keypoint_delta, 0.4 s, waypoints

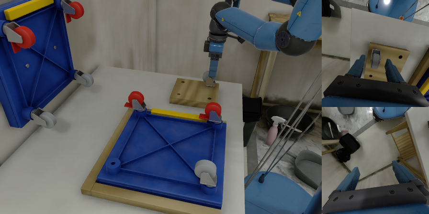R 339 354 1285, 0 100 0, -56 0 -83, 94. L 219 478 953, 0 100 0, -22 0 -98, 58. Base. Camera 580, 1 57 82, 100 -2 0

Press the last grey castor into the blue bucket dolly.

R500500500 L499549500500500501500500501 B500500500
